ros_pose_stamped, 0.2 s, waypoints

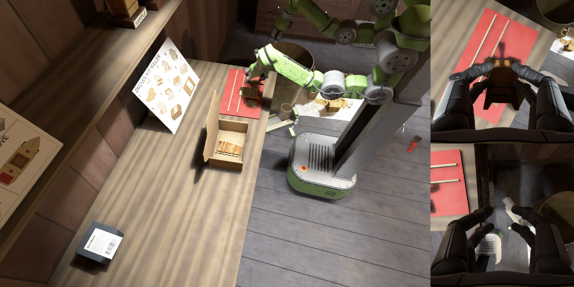R 539 -246 150, 34 0 -94, 0 -100 0, 32, tips 18 -24 146, 18 24 147, -18 24 146, -18 -24 147. L 582 88 138, 23 -45 -87, -89 -46 1, 30, tips 19 23 146, 18 -23 147, -18 -29 148, -18 28 148. Base. Camera 486 1098 996, 17 -54 -83, -96 -27 -3
right_pose: {position: {x: 0.5388, y: -0.2464, z: 0.1503}, orientation: {x: -0.985, y: -0.001, z: -0.174, w: 0.000}}
right_gripper: {position: 0.0316}
right_thumb: {thumb_x: 0.0185, thumb_y: -0.0237, thumb_z: 0.1464}
right_index: {index_x: 0.0184, index_y: 0.0239, index_z: 0.1467}
right_middle: {middle_x: -0.0184, middle_y: 0.0243, middle_z: 0.1464}
right_ring: {ring_x: -0.0184, ring_y: -0.0238, ring_z: 0.1465}
left_pose: {position: {x: 0.5825, y: 0.0882, z: 0.1376}, orientation: {x: 0.826, y: -0.500, z: 0.221, w: 0.137}}
left_gripper: {position: 0.0298}
left_thumb: {thumb_x: 0.0188, thumb_y: 0.0229, thumb_z: 0.1462}
left_index: {index_x: 0.0184, index_y: -0.0229, index_z: 0.1467}
left_middle: {middle_x: -0.0184, middle_y: -0.0289, middle_z: 0.1482}
left_ring: {ring_x: -0.0184, ring_y: 0.0284, ring_z: 0.1482}
base: {forward: 0.0000, left: 0.0000, turn_left: 0.000}

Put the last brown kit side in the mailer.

right_pose: {position: {x: 0.5388, y: -0.2466, z: 0.1503}, orientation: {x: -0.985, y: 0.000, z: -0.174, w: 0.000}}
right_thumb: {thumb_x: 0.0185, thumb_y: -0.0238, thumb_z: 0.1464}
right_index: {index_x: 0.0184, index_y: 0.0240, index_z: 0.1467}
right_middle: {middle_x: -0.0184, middle_y: 0.0240, middle_z: 0.1464}
right_ring: {ring_x: -0.0184, ring_y: -0.0245, ring_z: 0.1465}
left_pose: {position: {x: 0.5825, y: 0.1470, z: 0.1359}, orientation: {x: 0.880, y: -0.401, z: 0.231, w: 0.106}}
left_gripper: {position: 0.0306}
left_thumb: {thumb_x: 0.0188, thumb_y: 0.0231, thumb_z: 0.1463}
left_index: {index_x: 0.0184, index_y: -0.0236, index_z: 0.1467}
left_middle: {middle_x: -0.0184, middle_y: -0.0069, middle_z: 0.1412}
left_ring: {ring_x: -0.0184, ring_y: 0.0074, ring_z: 0.1412}
base: {forward: 0.0000, left: -0.0001, turn_left: 0.000}
